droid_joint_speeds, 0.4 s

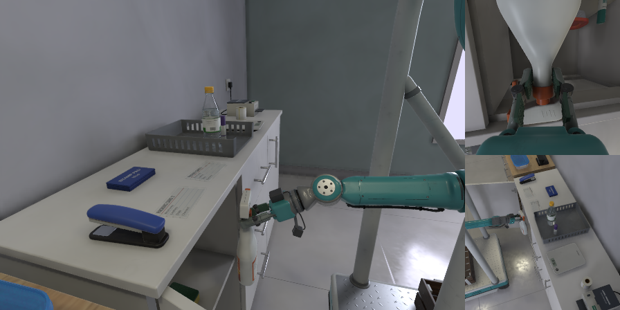R joints 2 -33 115 39 -21 -43, 689 39 241, 90 19 -40, -21 98 0, 32. Camera 529 603 651, 30 -89 -35, -95 -31 -4

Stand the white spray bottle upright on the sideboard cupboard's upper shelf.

[-0.01, 0.28, -0.17, -0.19, -0.08, 0.20, 1.00]
